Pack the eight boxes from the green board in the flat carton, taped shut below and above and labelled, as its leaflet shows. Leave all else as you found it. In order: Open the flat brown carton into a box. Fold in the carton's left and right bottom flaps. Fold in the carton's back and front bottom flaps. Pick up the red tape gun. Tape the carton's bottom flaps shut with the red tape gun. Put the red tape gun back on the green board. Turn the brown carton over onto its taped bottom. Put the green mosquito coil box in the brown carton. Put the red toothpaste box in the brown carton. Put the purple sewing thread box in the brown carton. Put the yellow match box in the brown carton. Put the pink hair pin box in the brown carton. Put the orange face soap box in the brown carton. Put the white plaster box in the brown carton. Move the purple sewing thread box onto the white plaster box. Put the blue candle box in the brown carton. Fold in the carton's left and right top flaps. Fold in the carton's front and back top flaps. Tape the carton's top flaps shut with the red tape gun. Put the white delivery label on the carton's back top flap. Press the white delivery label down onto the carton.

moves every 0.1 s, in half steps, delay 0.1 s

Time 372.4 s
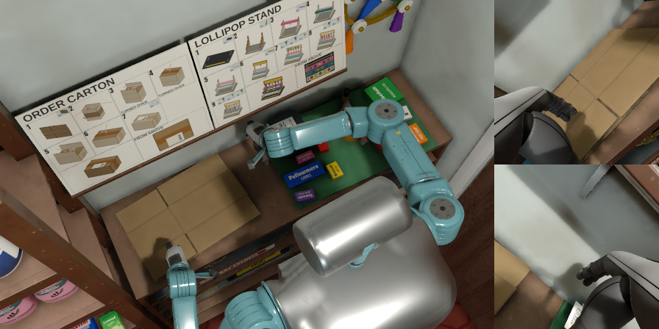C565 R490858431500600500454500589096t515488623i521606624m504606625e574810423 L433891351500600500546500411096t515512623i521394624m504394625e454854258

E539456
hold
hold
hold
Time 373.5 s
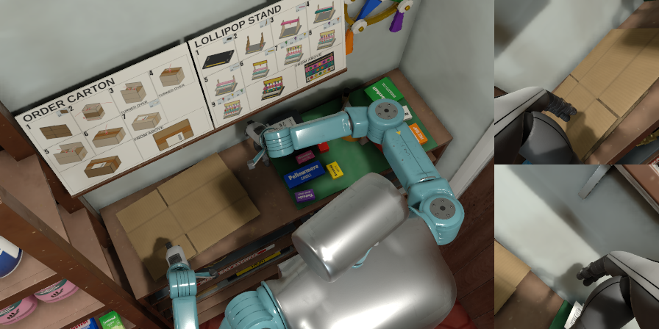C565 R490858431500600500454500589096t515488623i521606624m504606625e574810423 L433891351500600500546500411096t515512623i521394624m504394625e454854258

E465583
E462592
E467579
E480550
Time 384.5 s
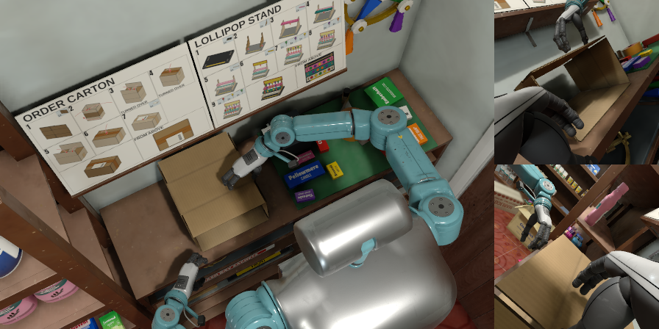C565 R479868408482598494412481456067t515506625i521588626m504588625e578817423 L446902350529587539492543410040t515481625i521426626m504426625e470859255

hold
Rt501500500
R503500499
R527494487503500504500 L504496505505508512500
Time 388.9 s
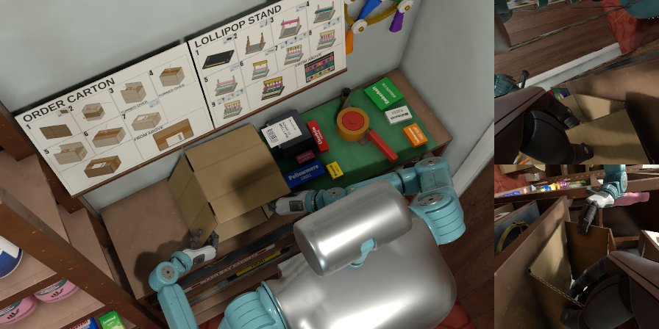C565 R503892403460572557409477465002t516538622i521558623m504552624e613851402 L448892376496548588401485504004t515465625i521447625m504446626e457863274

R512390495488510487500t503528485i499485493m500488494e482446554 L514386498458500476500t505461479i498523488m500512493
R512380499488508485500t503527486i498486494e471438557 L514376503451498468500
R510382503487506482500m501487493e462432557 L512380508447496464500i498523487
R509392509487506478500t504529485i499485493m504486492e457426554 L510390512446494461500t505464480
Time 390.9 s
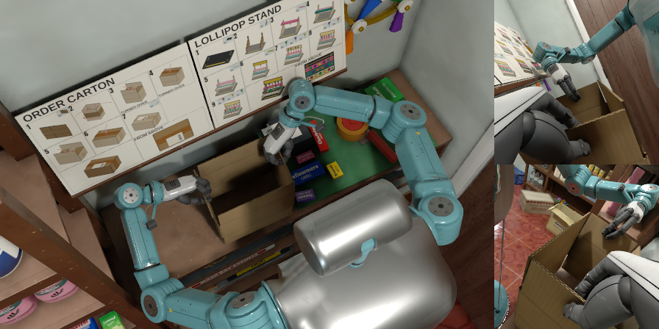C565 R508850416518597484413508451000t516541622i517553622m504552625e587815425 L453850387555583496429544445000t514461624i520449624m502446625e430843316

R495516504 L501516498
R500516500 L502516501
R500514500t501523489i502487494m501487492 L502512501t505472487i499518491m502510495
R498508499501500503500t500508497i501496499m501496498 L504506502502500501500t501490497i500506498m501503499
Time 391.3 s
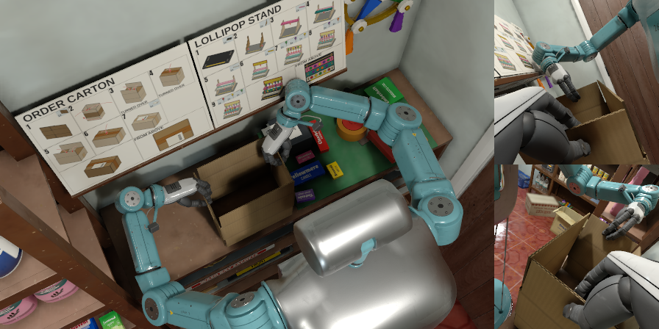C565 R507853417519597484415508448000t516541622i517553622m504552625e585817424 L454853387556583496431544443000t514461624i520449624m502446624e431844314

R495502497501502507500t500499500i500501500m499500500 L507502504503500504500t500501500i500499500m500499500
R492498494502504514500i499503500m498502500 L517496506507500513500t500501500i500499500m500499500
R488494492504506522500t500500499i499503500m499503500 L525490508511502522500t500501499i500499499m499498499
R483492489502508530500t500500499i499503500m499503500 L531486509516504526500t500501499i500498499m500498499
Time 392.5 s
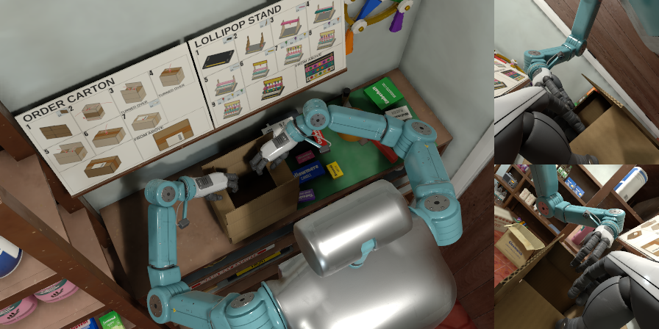C565 R495853411469594485416465457029t515522625i521566625m504566625e597831419 L469853394531594515416534458030t516479624i521434625m504434625e433847316

R495546497498500504500t501515497i500494498m500496499e503518490 L507546504502500496500t500491499m500502500
R504550502497500501500t502525493i500487496m500493497 L496552498t500492499i500503499m500502499
R511548505500500496500t503526491i500485495m500491497 L489558495496500503500t500493499i500507498
R509542505507500486500t503525488i499484493m500490496 L486552493490500515500t500498500i500504499
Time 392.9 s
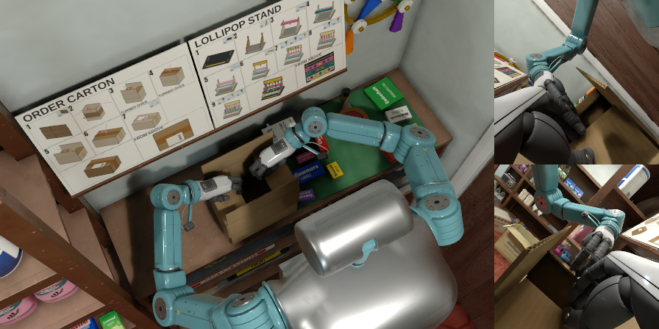C565 R494862410468593484417464458002t516542620i521557623m504560623e597834417 L470861394532593517417536458017t516467622i521437625m504434625e436850314

R509538505514500473500t502518491i499486494m500492497 L488544494486500527500t500502501i500502499m500502499
R511532505516500468500t502509497i499489496m500496499 L488538494485500530500t500505502i500502500m500502500
R508522506511500479500t502501500i500493498m500499500 L489526495489500521500t500504502i500503500m500503500
Rt501498502i500495499m500498500 Lt500504502i500504500m500503500
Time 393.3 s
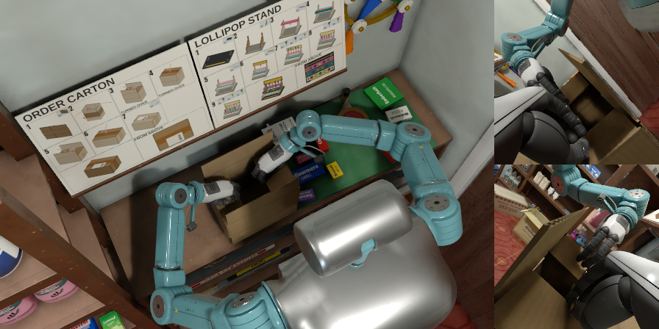C565 R496869411485599492412483455000t515550618i521556623m504558624e594832419 L467869393516598508412518456005t516459620i521440624m504438624e435849315

Rt501494503i500497500m500499500 Lt500503502i500505499m500504499
Rt500491504i500499500m500499500 Lt500501501i500505499m500504499
R500500500500500500500t500490504i500501500m500500499 L500500500500500500500t500500501i500505499m500504499
R498500499t500495502i500497499m501500500 Lt500499500i500504499
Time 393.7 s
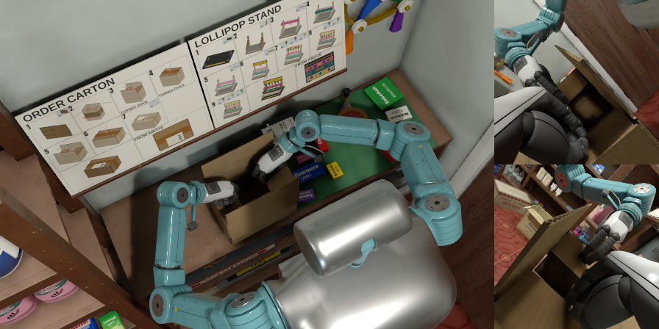C565 R497869412486599493412484455000t516546620i521557624m504557624e594832419 L467869393513599508412515455000t516457620i521445623m504442624e435848315

Lt500497500i500505499m500502500
Ri500497500m500500501 Lt501496499i500505498
Lt501495499i499506498m500502500
Rt500488504i500505501m499503501 Lt499512505i500494502m500495502
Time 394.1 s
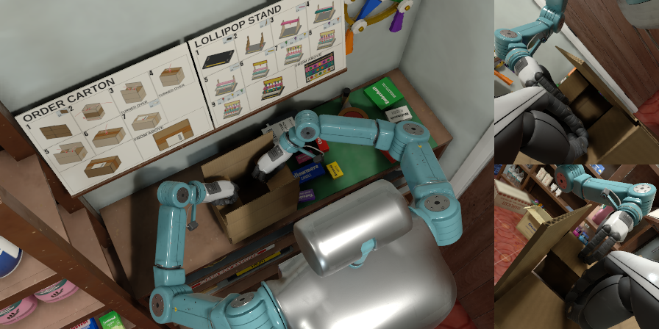C565 R497869411486599493412484455000t515544620i521555624m505558624e594832419 L467868393514599508412516456000t516455620i521446623m504445623e435848315

Rt500486505i500505501
R504506502503500495500t500484505 L494512499495500504500t499513504
R508514506505502487500t499487504 L487522495492500512500t499513503
R508518506511500474500t499489502 L485526495485500526500t499514504
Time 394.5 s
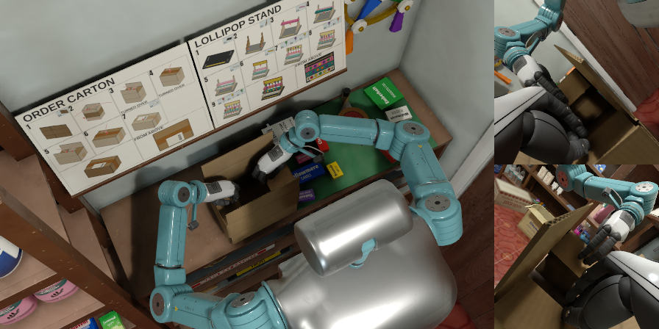C565 R497870412488599494412487455009t516536624i521560625m504560625e593831419 L467869393512599506411513455003t516458622i521440625m504440625e435848315

R508520506520500461500t499490502 L486524493477500540500t499515504
R508520506523500455500 L486522493477498545500t499516504
R510518507522500457500 L485522495478498543500t499515503
R508516506519500463500 L485522495481500537500
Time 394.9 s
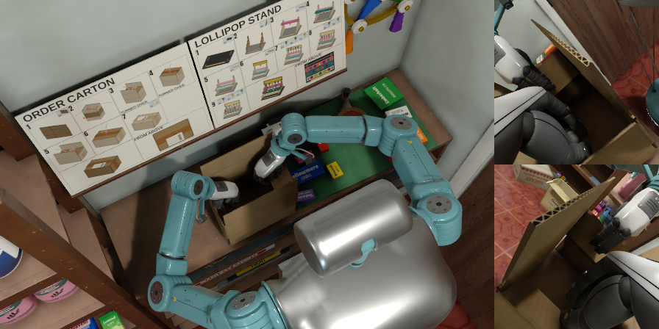C565 R500874413515599507412517455012t515533625i521560625m504560625e585826421 L464873391485599493412483455010t515465624i521440625m504440625e434845321

R508514506516500468500 L485518495483500534500t499512502
R508510506513500475500 L486514493486500527500t499510501
R511506505509500482500 L488510494491500518500t499509501
Rt499491501 L488508494t499509501
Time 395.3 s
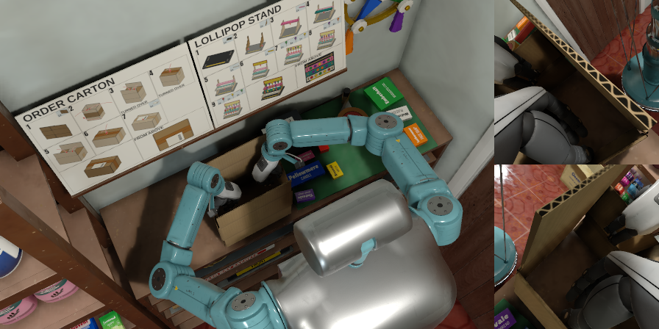C565 R502876414535592517418539458010t515535624i521560625m504560625e575822420 L462876390465592483418461459013t515468625i521440625m504440625e435842328

Rt499488501i500501500m500501500 L489506495496498503500t499511501i500499500m500499500
R494494499491500518500t499483501i500504500m500503500 L502498501506498483500t499515501i500496500m500497500
R479482492477500545500t499481502m500503500 L516486508521500455500m500497500
R475462487466500568500t499484501 L523466512533500431500t500513501
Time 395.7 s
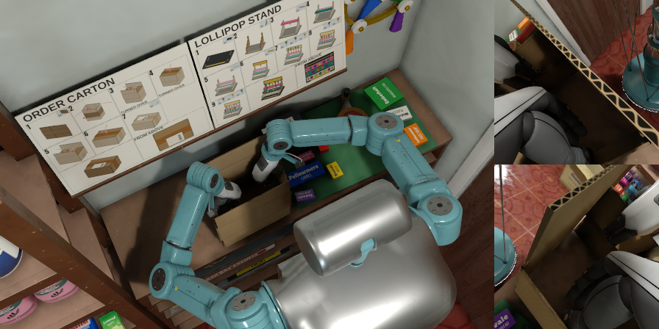C565 R501875414529595514416532457017t515530624i521562625m504562625e575822420 L463875391471595485416468457019t514472625i521438625m504438625e435842328

R478446486459500585500i500502500m500503500e602554489 L521450511540500417500t501506500i500498500m500498500
R485430495469502565500t500500499i500506500m500507500 L512432506533498436500t501500499i500493500m500493500
R493414501486502531500t501504499 L503414504515498470500t501497499
R495406502t501505500 L503406499504500493500t500496499
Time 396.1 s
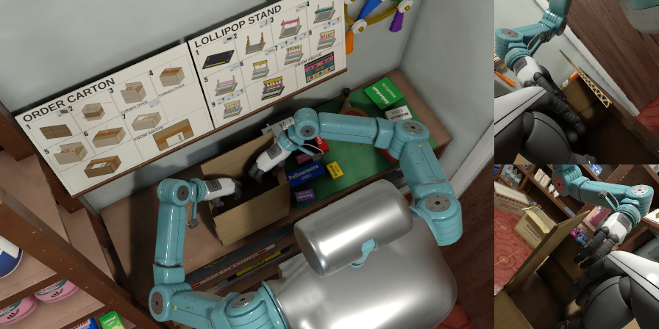C565 R495863411483598491412481456033t514519624i521567625m504567625e593830420 L469863393517598509413520455032t515480625i521433625m504433625e434847316

R491408504 L508408497501502503500t500497500
R471420512514504498500 L529422488511508514500
R446440522531512496500 L553442480523516525500
R432460533540514496500 L566462464526518529500
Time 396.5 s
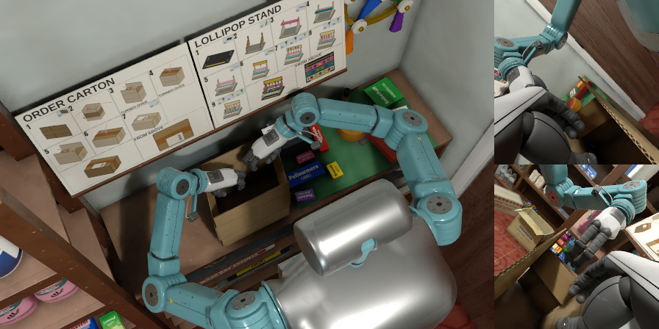C565 R491845413482598498411483457032t515523625i521570625m504570625e589822423 L473845392512598514410516460032t515477624i521430625m504430625e431841321

R428476544538514495500 L569478448524516528500
R429488556533512497500 L568490436520514526500e504508500
R432496562530512498500e437464491 L568498429516514522500
R454500546521508497500 L547500448512510513500
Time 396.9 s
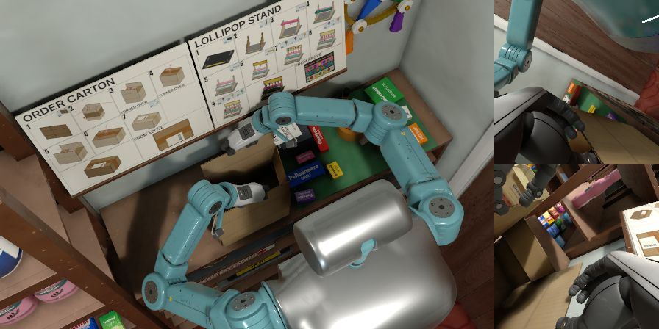C565 R476840424487596525407497463032t515523625i521570625m504570625e575813423 L487841381494595530404503472032t515477625i521430625m504430625e431841322

R480500521 L519500476
R497502505504500502500
hold
hold
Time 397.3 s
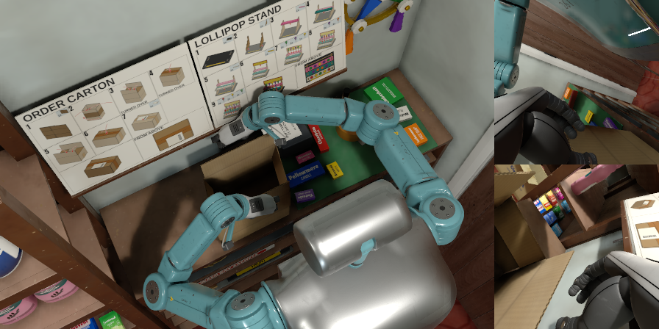C565 R472840429488594533406500465032t515523625i521570625m504570625e569809422 L491841376491594534403500475032t515477625i521430625m504430625e432842322

R500512500502500501500 L498514508
R502524501504500502500 L497526514
R504530502505500503500 L496532516
R507528499505500503500 L495530518
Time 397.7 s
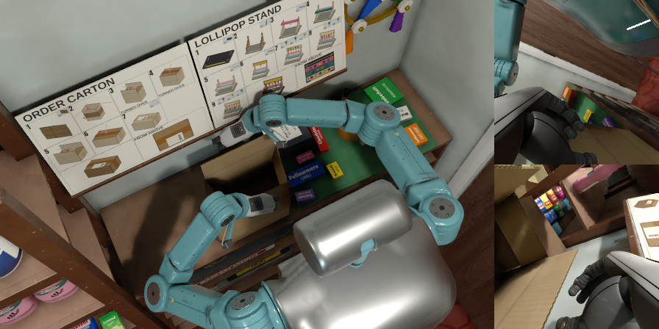C565 R472843429487593534406500465032t515523625i521570625m504570625e570811422 L491844378492594534403500476032t515477625i521430625m504430625e432843321

R514518480501500503500 L486520531504498497500
R522508462496502503500 L477508545506496492500
R525506455493502505500 L475506548505492491500
R524510456492498507500 L477510545505488491500
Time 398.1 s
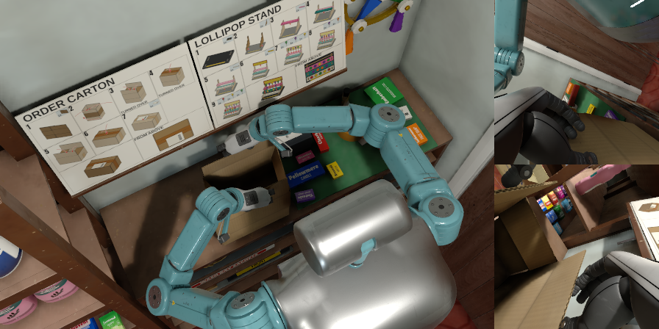C565 R475847424485593535406497466032t515523625i521570625m504570625e574814422 L487848385494593536404504474032t516476625i521430625m504430625e433845319

R519522463490496506500 L482522540505484494500
R514534469489494503500 L484532532504482497500
R512542477487490500500 L488540523499482502500
R507546486483488494500t502500500 L492546521495484506500t499501500
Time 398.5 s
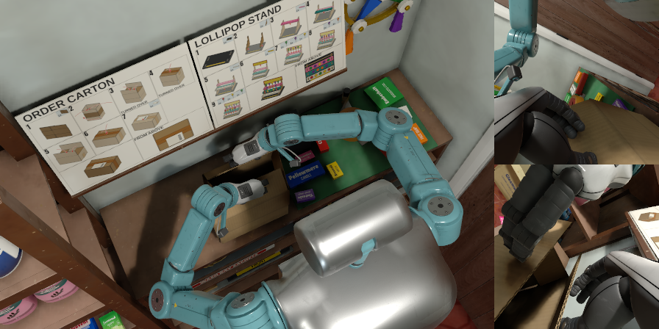C565 R479851417480594528407491464031t514524624i520570625m504570625e580819422 L484852393494593537407509464031t515476624i521430625m504430625e434847317

R502546496481488488500i501501501 L492544521492488507500
R499544502484490487500t503499500i501501501 L493538519491490504500
R497540505486492488500t504499500 L495532509494494499500t502502500
R495534509488494487500t504498500 L498530499497498496500t502503500
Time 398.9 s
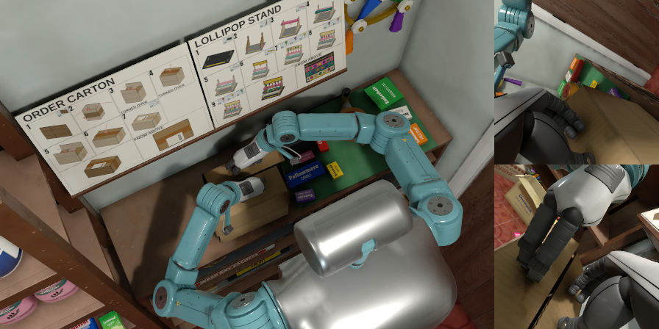C565 R480859415485598516410493457031t514525624i521571626m504570625e579822421 L483859396488594532410504456031t514476624i521430625m504430625e436849318

R494528508492496489500 L497528496500498496500t501501500
R495520509496496494500 L498522495t501501500
R497514505t498497501 L500518496
R499512506498500499500t497497501 Lt503502501
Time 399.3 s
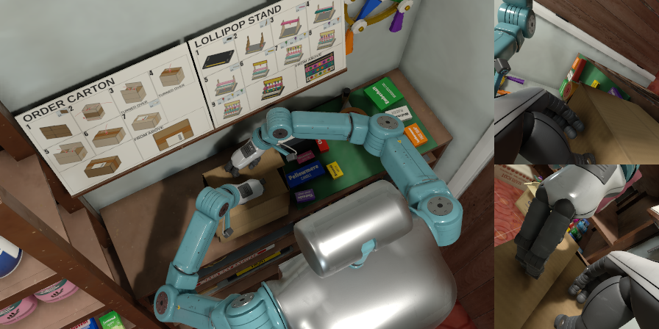C565 R479862416490599511411496455031t519524624i522571626m504570625e575822420 L483862396490594533411507455032t513476624i520429625m504430625e437850315

Rt496497501
R499514506t496497501
Rt495496501 Lt504502501i502500500
R498514504t494496501 L501516498
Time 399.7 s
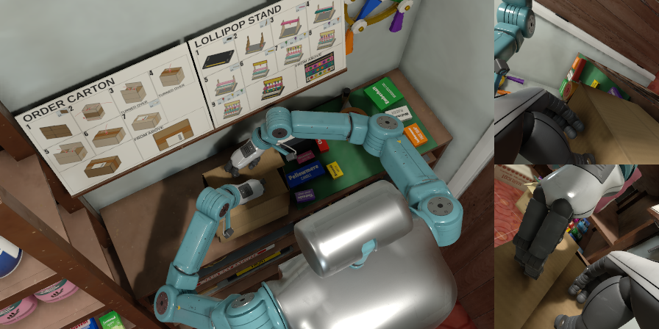C565 R479862416491599510411496455031t518524624i522571626m504570625e574822420 L483862396490594534411507455032t513476624i520429625m504430625e437850315

R495514504500498500500 L504516497t505502501
R492514503500496500500 L510516498496498500500i501500501
R489514499t494497500 L515516497496496498500t506501501i501500501
R487514495499496502500 L520514497496496498500t507500500
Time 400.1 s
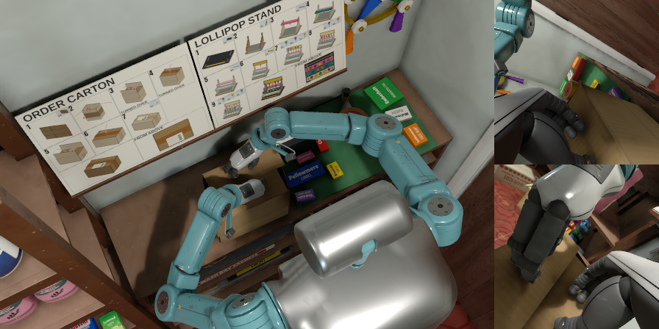C565 R478862415491599510411497454035t517521625i522571626m504570625e573822420 L484862396489594533412506454033t512479625i521432625m504430625e437851316

R486514493501494503500t493501500 L523514498498496499500t508498500i501497501
R488514494501494503500t494504500 L522514500498496499500t509496500i501495501
R493514496499496502500 L518514500t509493499
R496514500t498507499 L512514499t510491499i501494501
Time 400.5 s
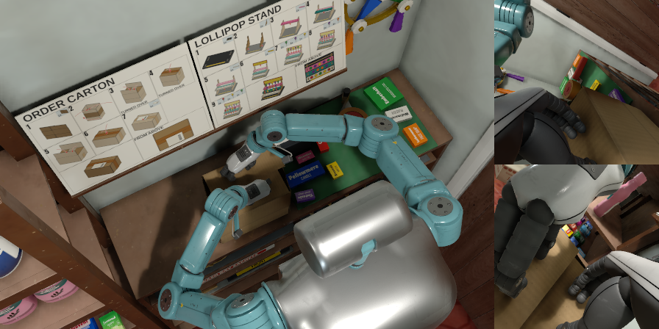C565 R476862412491599510413497452038t511518625i522571626m504570625e571822419 L487862395487594533413506451037t512483625i522432625m504430625e439852317

Rt501507499 L506514501t509490499
R496514503t503507499 Lt508491499i500496501
Rt505506499 Lt507492499
Rt506505500
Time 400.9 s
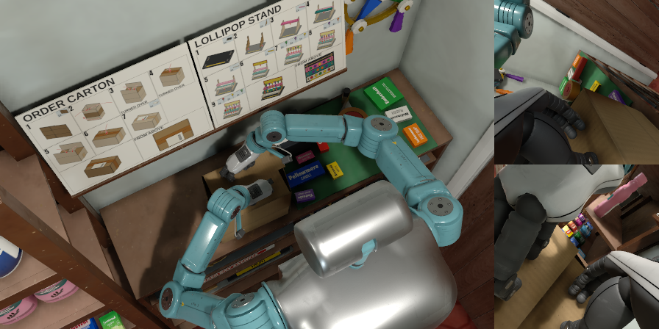C565 R476862412490599510413497451033t509523624i522571626m504570625e571822419 L488862395487594533413505451032t517476624i522428626m504430625e440852318

Rt506503500i499499499 Lt504497500i500499500
R501512503t507503500 L497514501497498496500i499500500
R515506510502500501500t508503501e519498507 L483506494496494495500t503498501i499500499e499504484
R532498521503502504500e540496514 L463500485494490495500t503499501i499501499e489500474
R552498535506504505500t507499501 L443498475492484494500t501504501i500502499
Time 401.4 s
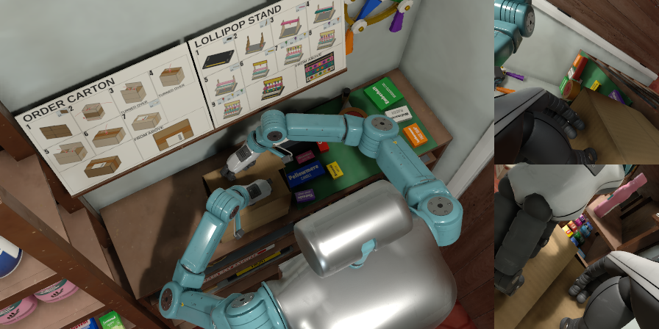C565 R477862413490599511413497451028t513527623i521570625m504570625e572822419 L487862395488594531414506449026t518470623i521427626m504430625e440852317

R565502544510506507500t504495501 L428502470489480495500t500509502
R571506550512506508500t502493501 L420506468489476495500t499511502
R573506551512506508500t501492501 L418508467488476494500t498509502i500503500
R571506550513506509500t500491501 L416506466488476494500t497506501
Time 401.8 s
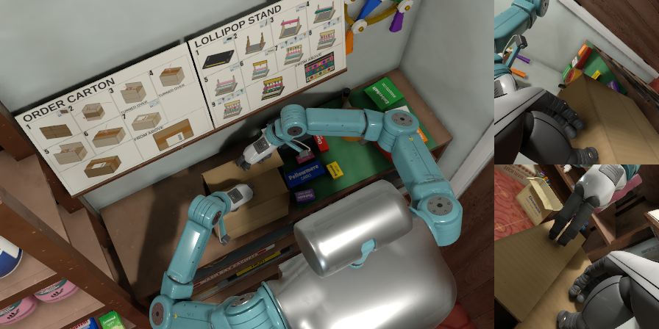C565 R489861422485597518411495454025t518530623i521570625m504570625e587822423 L474861389489596524422506438030t519474624i521427625m504430625e434850307

R568508548511506510500t499491501 L420508468490476493500t497501500i500504500
R557514538501506521500t499491501 L436512472501482485500t497499499i500504500e493494425
R542520528490504533500t499491502 L454516476516488477500t498498499i500504500
R528524519482502545500t498500500i501498500 L471522483530494468500i500504500
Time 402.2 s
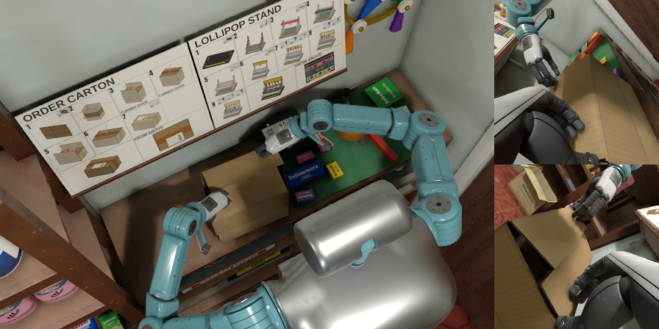C565 R502861431476594525410488457034t517522624i520572625m504570625e604824422 L459861382494598519433511426034t516478625i521428626m504430625e430846294

R520526513477500549500t498503500 L482524486541498463500
R517528511475500553500i501495500 L486526488544498462500e569544425
R512526511477502549500i501493500 L488526489542498465500
R499520506487502529500 L499518497523498480500
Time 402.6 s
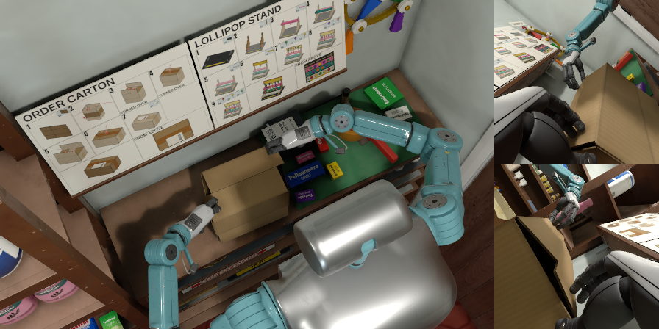C565 R505864432444582510421451462036t515522625i521575626m504570625e616836413 L455864380518587545442547433033t515477624i521430626m504428626e439852276

R487512500499502506500t500501500i500491499 L512510506504498497500i499503499m500504499
R481510497i500490498 L518508509
R483510498i500491498 L519508507
R485510499i500492498 L520508506497500501500m500503499
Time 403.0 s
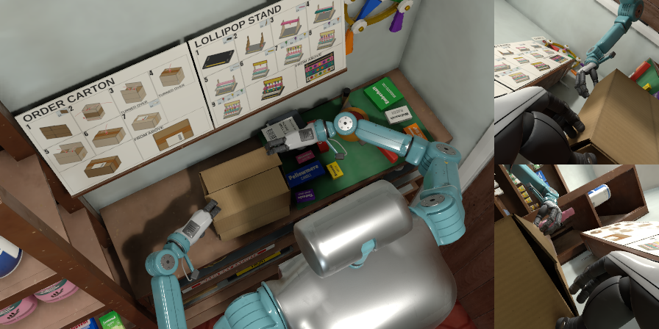C565 R503865432434575507428440466033t515523625i521572626m504570625e615843409 L457865380524580555447558438032t515477624i521431625m504429625e445856273

R487510500502498496500 L515508505
R487510500 L513508505497500501500i501501500
R488510501 L513508505m501502500
R492510503i500496500 Li501500500
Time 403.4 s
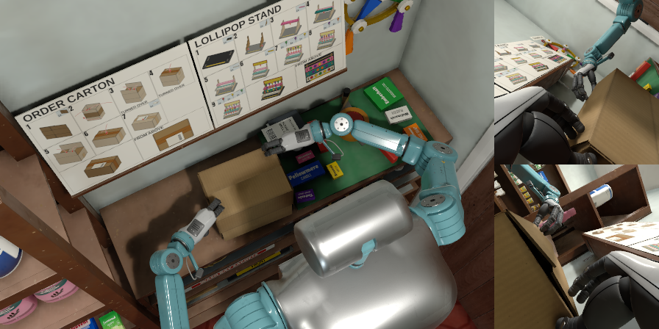C565 R501865431435575506428440465032t515523625i521569625m504570625e613843409 L459865381524580555448558438031t515477624i520431625m504430625e446856274

Li501500500m501501501
Rt500502499
Ri499497500 L504508502498500499500i501500500m500501501
Li501499500m500500501
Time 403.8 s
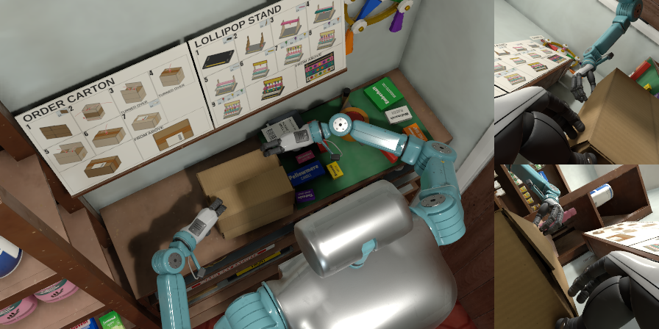C565 R500865431435575506428440465032t515522625i522568625m504570625e613843409 L460865381523580555448558437031t515477624i521431625m505431625e446857274

Rt500503500i499498500 Li500499500
R495508504t500503500
L504506500497500501500t501500500
R496508503501498498500i500498499 L507506495497498501500m500499501
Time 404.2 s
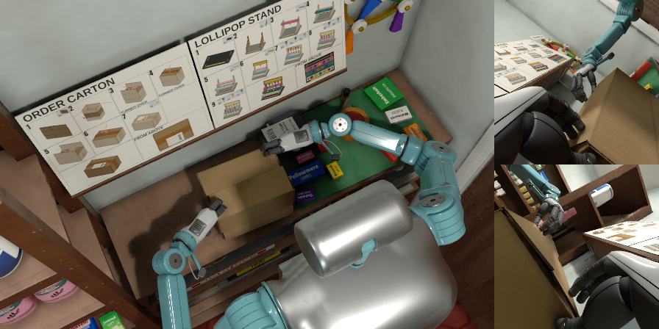C565 R500865431435575506428440465032t515522624i521569626m504570625e613843409 L460866381523580555448558437031t515477624i522430625m504431625e446857274

R496510503500494500500t500504499 L510508489497496501500
R495510502500492500500i501498499 L513508484496494498500
R496508500501492498500 L514508485498492499500
R494508499501492498500 L512506486498494499500
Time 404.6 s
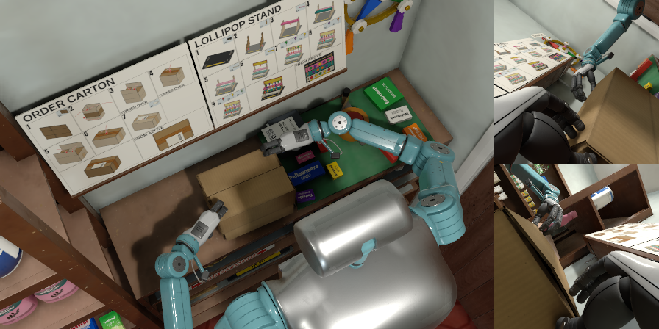C565 R500865431434575504429440463032t515523624i520571625m504570625e611843409 L461866379521581555450558435033t515477624i521429625m504428626e448856271

R497510501t499502500 L501506494498500499500
R501510503 L486504506502508496500i499501500m500503499
R503510504i501498500 L482498513494512504500
Rt500503500i500496500m500498500 L490490515472508519500
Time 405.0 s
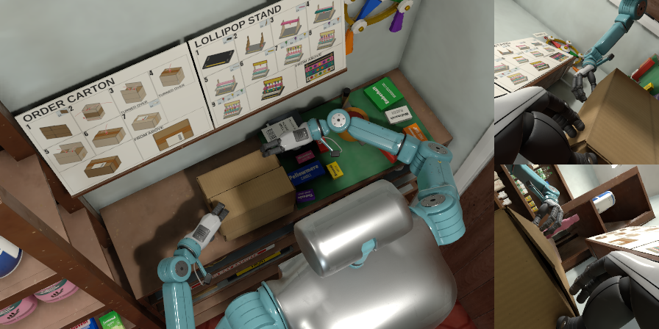C565 R500865431434575502431440460032t515524624i521572625m504570625e610843410 L462866378521580556452558435034t515477624i521429625m504427626e449856269

Rt501505499i500495499 L502486514456504534500m500504499
Rt501504499 L507484513451500540500m500504499
Rt500501500i500495499 L512488515455500540500t500502500i501497500m500500499
Rt500499500i501496500m500501500 L523492521468502537500i501496501m500498500
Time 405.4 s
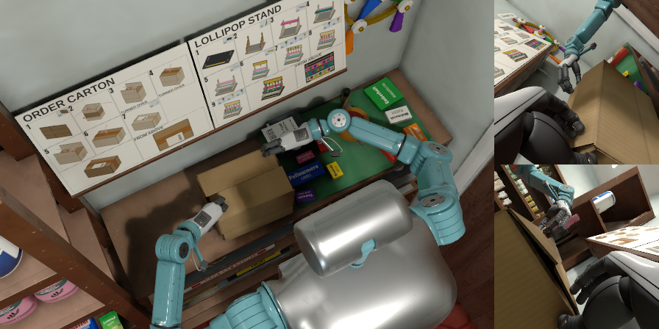C565 R500866431434575502430440460029t515527624i520574625m504568625e610843410 L460863380506594533440530426031t515477624i520431625m504430625e434848281

L543496531489508535500i501494501m500497501
Rt500499500i501497500 L565500540511514530500i501492502m500497501
Rt500499500 L577506546525520526500i500490502e538538553
Rt500499500 L581508548530522524500i500490502
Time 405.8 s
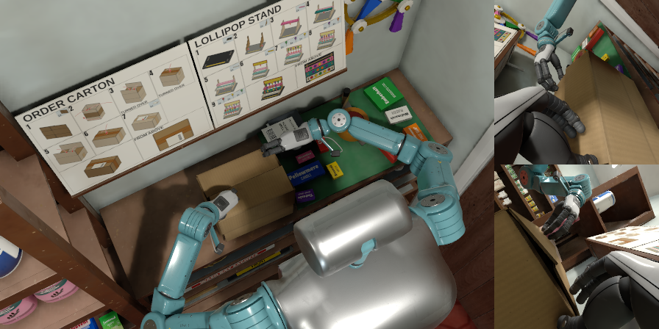C565 R500866431434575502431440460031t515525624i521573626m504569625e610843410 L467861386483595525432507427034t515480624i521433624m504428625e431848300

Ri500498499 L578510549529518522500i500490501
L573510551526512520500
Rt500501500i500497499 L563506552516492513500i501496500
Rt501505500i501495500m500499500 L549504554502466501500t502497500i501501500
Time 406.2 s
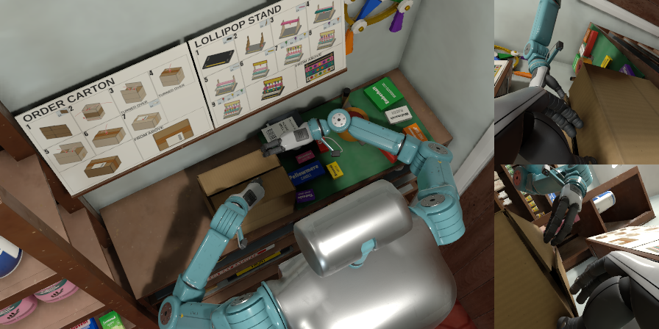C565 R500866431434575502430440460033t515524624i520574625m504569625e610844410 L482862397472584546422508437041t513481624i521423626m504427625e441855310

Ri501494499 L537504555495446493500t502495500i500502500m500501500
Rt501505499 L533504555491438491500t502492499i500505499m500502499e588512583
Rt501505499i500493499m500498499 L525508544493450492500t502490498i500506499m500501500e558496568
Ri500495500 L513516527496474495500t502494499
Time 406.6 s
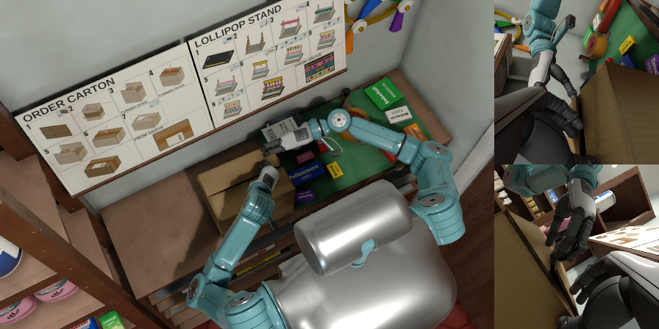C565 R500866431434575502430440460030t514525624i521572625m504569625e610843410 L490862407460586532447507415033t514477624i521430625m504429625e458861326

Rt501503500i500496500m500499500 L505518512499490497500t502499500i500495501m500500501
Rt502501500i501498500m500501501 L502516505t502502500i500492502
Lt503503501m500498501
Rt502501500i501499500
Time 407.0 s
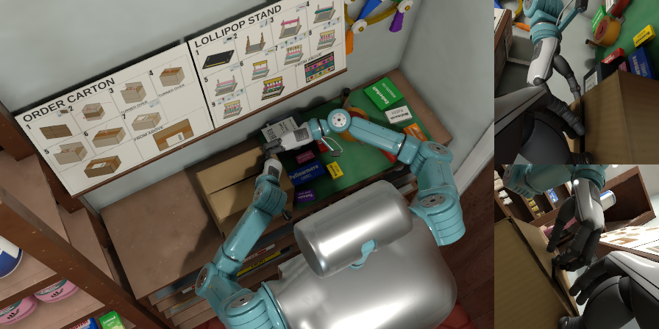C565 R500866431434575502430441460029t513525624i520571625m504568625e610843410 L492863410458587526458507409025t512474623i521437623m504430625e461860330

Rt502500500 Lt504503501
Li501491503m500498500
R503506508i500499500m500501500 L499512502t504503501e492498498
R507506517 L499508502i501490503e486492502
R507510517 L499500502e484488505
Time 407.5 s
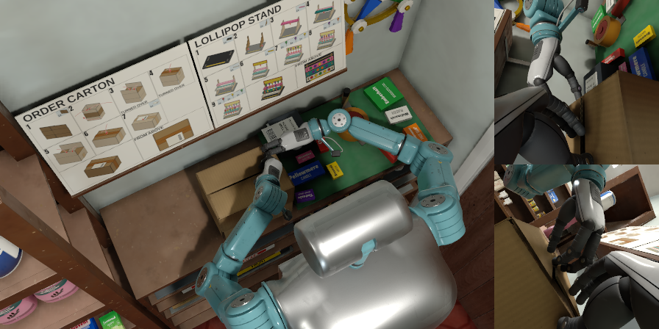C565 R501866431434575502430440460030t514524624i521571625m504568625e610844410 L492863410458587526458507409027t511475623i520438623m504428625e461860331

R503512511t500499500m500502500 L500494504t503503501e486486511
R500512504i500496499 L502494514498504499500
Ri501494499 L501500521500508500500t501502500
Ri501493499 L501508516
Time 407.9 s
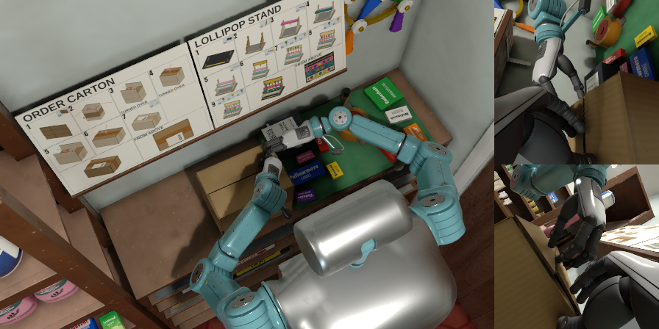C565 R501867433434575502431440460033t515524624i520575626m504570625e610844409 L492862411458587526457507410032t515477624i521432625m504427625e458857333

Ri501492499 L501516507t501501500
L501518503i500499500
Ri500492499 L500518500i500498500
L499518502498502499500
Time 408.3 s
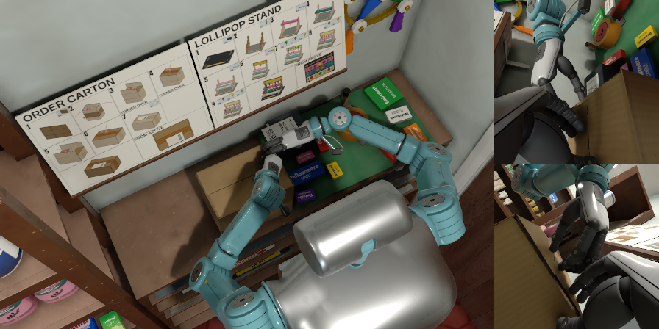C565 R501867433434575502431440460033t515524624i521573626m504571625e610844409 L492863413459587528455507411037t514480624i521429625m504427625e458857333

Ri500492499 L497518501t503499501
Lt504499501i501498500
Ri500492498
R501508503 Lt505500500
